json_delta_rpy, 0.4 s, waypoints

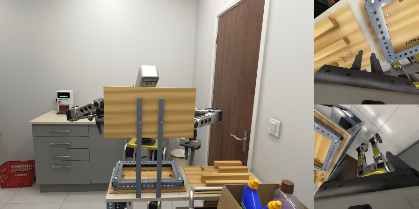R 280 -181 194, -11 16 -98, -39 -92 -11, 110. L 355 368 117, 1 -1 -100, -38 -92 1, 24. Base. Camera 1503 411 631, -96 -20 -17, -21 98 3

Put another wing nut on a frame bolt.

{"right": {"position": {"x": -0.3, "y": -0.7, "z": -0.3}}, "left": {"position": {"x": -34.1, "y": 85.6, "z": -21.1}, "rotation": {"roll": 0.4, "pitch": 0.3, "yaw": 0.1}}, "base": {"forward": 0.1, "left": 0.0, "turn_left": 0.0}}
